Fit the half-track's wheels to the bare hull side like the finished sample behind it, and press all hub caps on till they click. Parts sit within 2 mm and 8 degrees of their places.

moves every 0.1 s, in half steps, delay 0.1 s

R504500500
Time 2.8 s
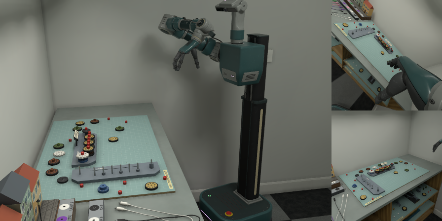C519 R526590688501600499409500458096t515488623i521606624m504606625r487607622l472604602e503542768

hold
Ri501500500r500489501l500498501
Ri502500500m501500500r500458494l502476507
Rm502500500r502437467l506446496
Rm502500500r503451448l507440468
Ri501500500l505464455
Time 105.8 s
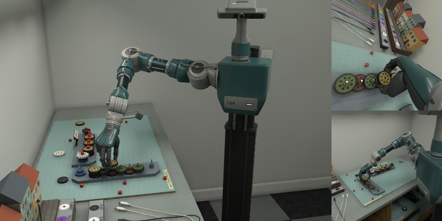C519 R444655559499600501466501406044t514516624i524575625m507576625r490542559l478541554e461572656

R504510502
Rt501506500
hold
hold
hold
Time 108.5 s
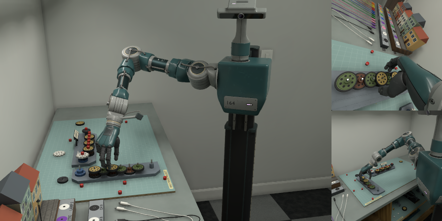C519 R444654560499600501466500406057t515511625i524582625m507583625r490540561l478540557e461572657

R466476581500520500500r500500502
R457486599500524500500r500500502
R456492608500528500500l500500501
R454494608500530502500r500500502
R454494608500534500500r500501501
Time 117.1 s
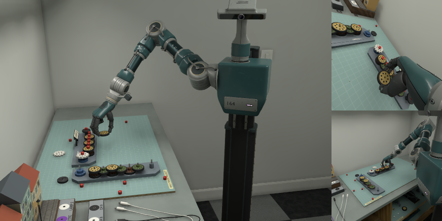C519 R428649621499600502423501436044t515517624i524577625m507576625r490542559l478541554e490545677

R560504395500460500500
R562502395498460500500
R562504395498460500500
R562504395500462500500
R562504393500464500500
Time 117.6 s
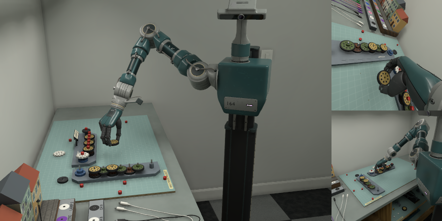C519 R442650596499600501450501414044t515517624i523576625m507576625r490542559l478541553e481547671

R564504393500466498500
R562502395498468500500
R557500405498474500500
R550502418500478500500
R536514445500486500500
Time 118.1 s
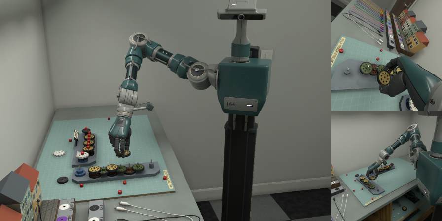C519 R456651570499600501476501403044t516517624i523576625m507576625r490542559l478541553e468558662

R522524468500492500500
R509520487
hold
hold
Rt499505499i500497500
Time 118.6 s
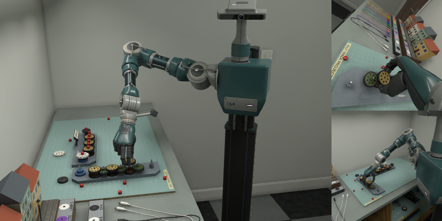C519 R461655562499600501483501402044t516517624i523576625m507576625r490542559l478541553e463566657

hold
hold
hold
R502500504
R500500506
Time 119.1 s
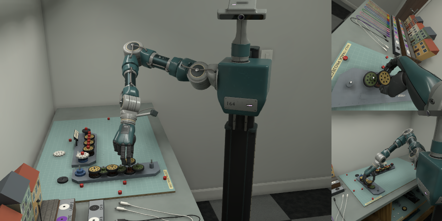C519 R461655562499600501483501402044t514517624i524576625m507576625r490542559l478541553e463566657

hold
hold
hold
R504504500498500500500
R506506500496500502500
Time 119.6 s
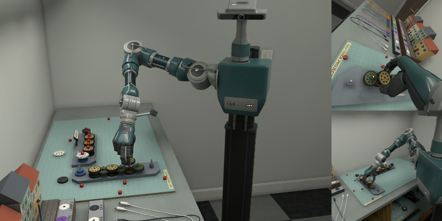C519 R461655563499600501483501402044t514517624i524576625m507576625r490542559l478541553e463566658

R506510500t501505500
R504512500
hold
hold
hold
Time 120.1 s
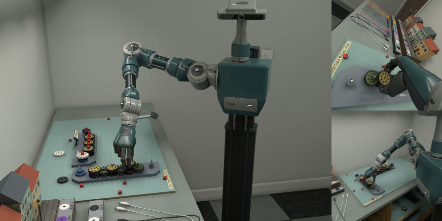C519 R461657562498600499483499402044t515517624i524576625m507576625r490542559l478541553e463567657

R502508500
R502514502
R502516502
R502510500
R504506500
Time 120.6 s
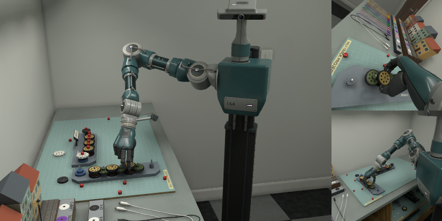C519 R461660563498600499483499402044t515517624i524576625m507576625r490542559l478541553e462568657

hold
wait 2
Rt501503500i500499500m500499500
R502500500t501500500i500499500m500499500
Rt500499500i500501500m500501500
R502498502t500498500i500502500m500502500
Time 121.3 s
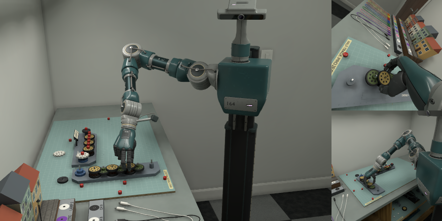C519 R461660563498600499483499402045t515516625i524576625m507576625r490542559l478541553e462569657

Rt500498500i500503500m500503500
R504492502t500497500i500503500m500503500
R504474500t500494500i500506500m500507500r500500502l500500502
R498456502r500500503
R481454513498502500500i500504500r500501503
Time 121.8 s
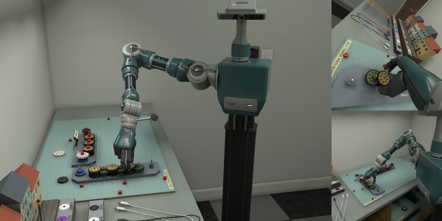C519 R461658563498600499482499402054t515512625i524581625m507581626r490542559l478541554e462567657

R460466525r500500502l500500502e521458516
R435480541500506500500r500500502
R418490550502510500500r500500502
R408496555502512500500r500500502l501500502
R406498555500512500500
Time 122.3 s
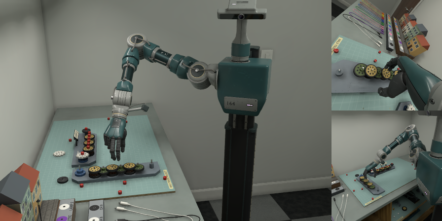C519 R449651570499600500479499402061t515509625i524585625m507585625r490542563l478541557e467557661

R406498555500512500500r500499501
R408496555500512500500l500499501
R410496553500512500500r500499501
R410496553500512500500
R408498555502512500500r500499501l501499501
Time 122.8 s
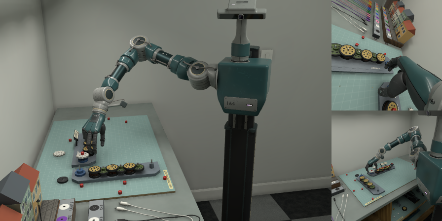C519 R424650584499600500468499405061t515509625i524585625m507585625r490541565l478540559e470562667

R406498555502514500500
R406502555502514502500
R408508553500514502500
R408514553502512500500
R410520551502510500500
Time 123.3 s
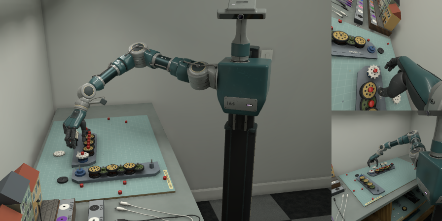C519 R401651598499600501458500409061t515509625i524585625m507585625r490540566l479539560e468570667

R414522551502510502500
R419524546500508502500
R437524537500506502500
R456524525500504502500
R479514514
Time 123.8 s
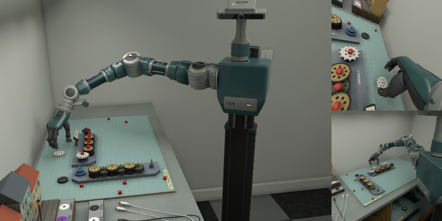C519 R379657610500600501451501413061t515509625i524585625m507585625r490540566l479539560e461579658

hold
hold
hold
hold
hold
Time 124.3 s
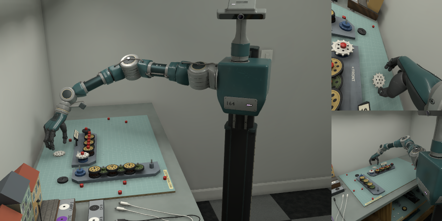C519 R376659611499600501450501413061t515509625i524585625m507585625r490540566l479539560e460581655

R506498500
hold
hold
hold
R504506498500514500500
R506516498500526500500
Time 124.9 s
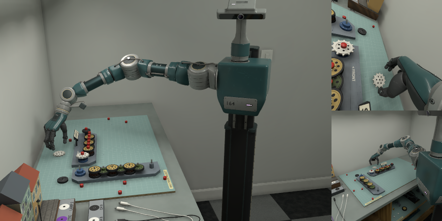C519 R377659611499600501450501414061t515509625i524585625m507585625r490540566l479539560e460581656

R508522495500532500500
R506522498500530500500
R504528498500520500500
R502532498
R504528498
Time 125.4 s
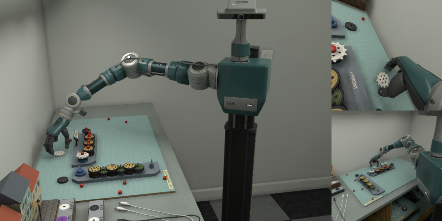C519 R377665611500600501432501426061t515509625i524585625m507585625r490540566l479539560e460579657

R504516500
hold
R504500500
hold
hold
Rt500505500i500495500m500494500
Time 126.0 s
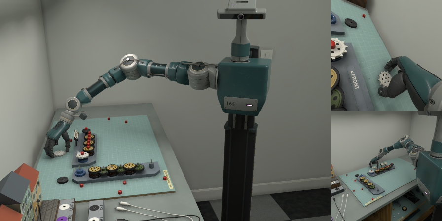C519 R377669611500600501432501427061t515508625i524585625m507585625r490540566l479539560e459581655

Rt500511500i500489500m500489500
Rt500511500i500488500m500488500
Rt500511500i500495500m500495500
Rt500500499
R504502498500500500500t500504499i500498499m499498499r500500498l500501498
Rm499497499r500500497l501500497
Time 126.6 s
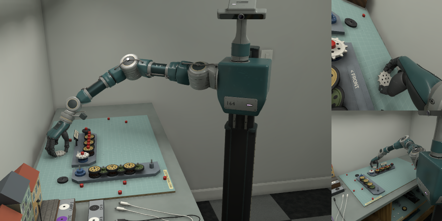C519 R377669611500600501432501427044t515515624i524574625m507575625r490540566l479539560e459581655

R504500498t500506500i500497500m500496500r500500497l501500497
Rm500497500r500500497l501500497
Rr500500497
Rt500507499i499497499m500497499l500501498
R506496498
R506474498i500497500r500501498l500501499
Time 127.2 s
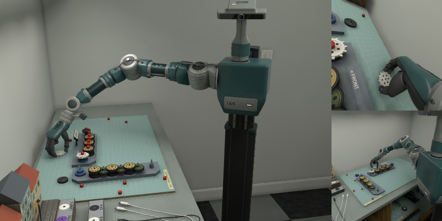C519 R377669611500600501432501427042t515515624i524572625m506573625r490540561l479539555e459581655

R508450493
R520440476
R537448455
R551460430500498500500
R560468415
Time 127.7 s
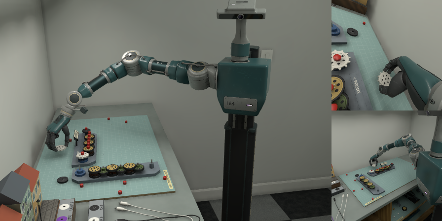C519 R380659606500600501432501427042t515516624i524572626m506573625r490541559l479540554e462576659

R565472405500498500500
R567476405500496498500
R567480405
R567486405498498500500
R569490403498498500500
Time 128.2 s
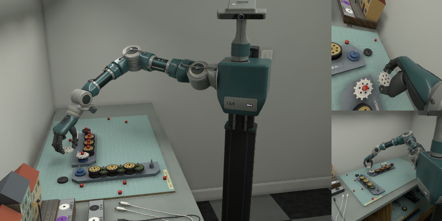C519 R395653584500600502434501425042t515516624i524572626m506573625r490541559l479540554e462571657

R567492405500496500500
R562494413
R553500426
R538512449
R524522472
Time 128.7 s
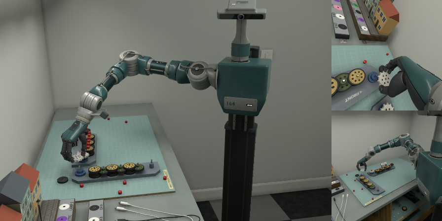C519 R410652561499600502435501424042t515516624i524572626m506573625r490541559l479540554e458576651

R511518491
hold
hold
hold
hold
hold
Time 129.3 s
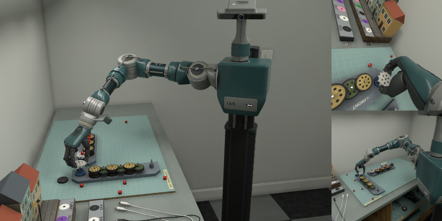C519 R413655558500600501435501424042t515516624i524572626m506573625r490541559l479540554e457579649

R500498502
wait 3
R504500502
R504504502
R504510502
R502512500
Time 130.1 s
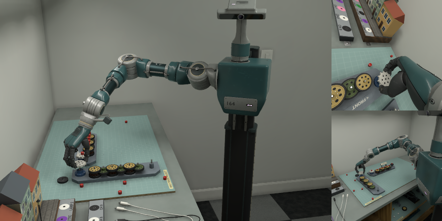C519 R412655558499600501435501424042t515516624i524572626m506573625r490541559l479540554e457579649

R502508500
hold
R504500502
hold
hold
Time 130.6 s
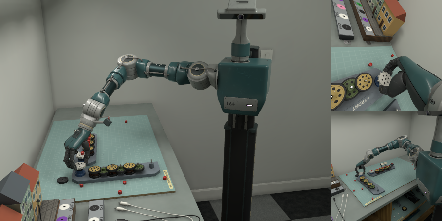C519 R412657558499600501435501424042t515516624i524572626m506573625r490541559l479540554e457580649

R502506502
R504514502
R504516502
R504512500
hold
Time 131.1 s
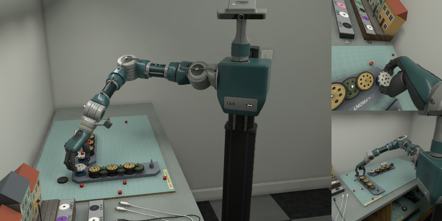C519 R412660558500600501435501424042t515516624i524572626m507573625r490541559l479540554e456580648

hold
R502498502
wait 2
Rt501503500i500498500m500498500
R504500502t499500500i500499500m500499500
Rt500499500i500501500m500501500
R504498502t500499500i500502500m500502500
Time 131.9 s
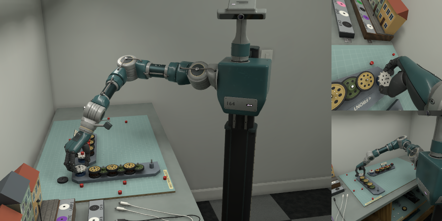C519 R412660558499600501435501424043t515515624i524572626m507573625r490541559l479540554e456581648

Rt500498500i500503500m500503500
R502492500t500497500i500503500m500503500
R502472500t500494500i500509500m500508500r500500502l500500502
R500452498500496500500t500497500r500499504l500499504
R488450495500488500500t500499500m500504500r500499504
R475466492500478500500r500500504l501499503
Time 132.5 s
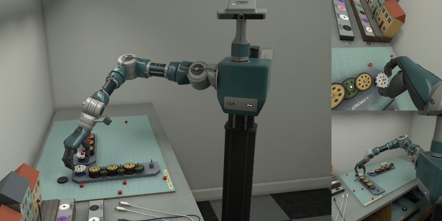C519 R412655558500600501437501423058t515510624i524582626m507582625r490540562l478540557e457579649

R467484488500468500500t500501500r500500502l500500502
R467496486500462500500r500500502
R467502486498462500500l500500501
R469506488498462502500
R465510489500462502500
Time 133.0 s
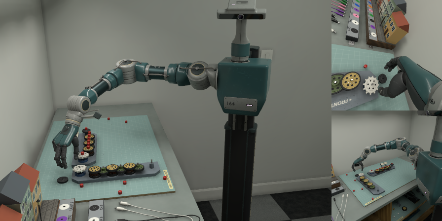C519 R403652555500600501460501408057t515511624i524583626m507583625r490540566l478539560e455584645

R465516489500464502500
R475528490500474500500
R488536495500484502500
R496526500
R500510502
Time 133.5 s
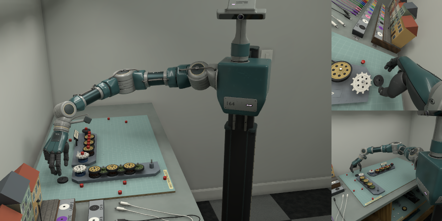C519 R397659552500600502482501402057t515511624i524583626m507583625r490540566l478539560e453593635

hold
R504498502500500500500
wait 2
R502516500t500504500i500496500m500496500
R502534500t500505500i500498500m500498500r500500499l500500499
R502544500t500502500m500498500r499500500l501500500
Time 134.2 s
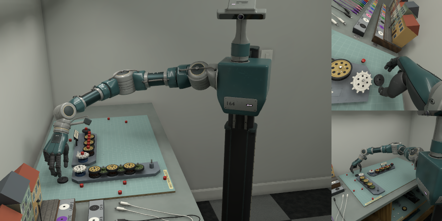C519 R396660553499600501482501402055t515512624i524582626m507582625r490540566l478539560e453594634

R502538500t500501500i500499500m500499500
R502528502t500505499i499496499m500496499r500501499l500500499
R504516502t500501500i500499500m500499500r501500500l500500499
R502506502t500499500i500499500l500500501
Rr500500501l500500501
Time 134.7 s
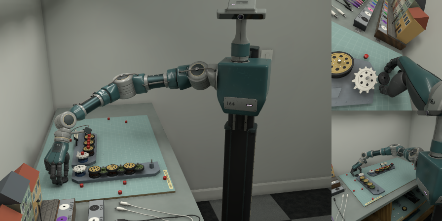C519 R396669552500600501482501402046t515517624i523578625m507578625r490540565l479539559e453598632

hold
Ri500501500
hold
Rt500505500i500495500m500495500
hold
Rt500505500i500495500m500495500
Rt500504500i500495500m500495500
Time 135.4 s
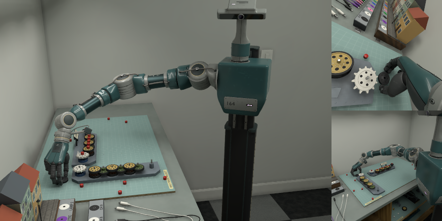C519 R396669552499600501482501402043t515518624i524576626m507575625r490540566l478539560e453598632

Rt500504500i500495500m500495500
Rt500504500i500495500
Rt500502500i500498500m500499500
Rt501506499i499497499m500498499r500500497l501500498
Rl501500497
Rt501507499i499496499m499497499r500500497
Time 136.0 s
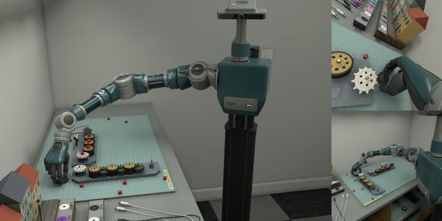C519 R396669552499600501482501402036t515520624i524572626m507570625r490540565l479539559e453598632

Rr500500497l500500497
hold
hold
R504470502t500506499r500501498l500501498
R506438502
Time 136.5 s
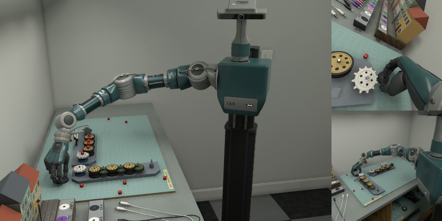C519 R396669552500600501482501402035t515521624i524572625m506570625r490540561l479539555e453598632

R508416501
R518424505500498500500
R539444509500492500500t500505500i500497500
R563462515500486500500l500500501
R590482521500478500500m501498500
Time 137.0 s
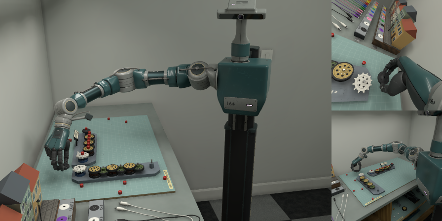C519 R399654553499600502484501401035t515520624i523572625m506570625r490541559l479540554e453591638

R606492524500472498500t500505499r500500501
R614498526500468498500
R614498524500466498500t500506499m500497499e517460541
R614500524500464500500i500496499r499501499
R614498524498462500500l501500499
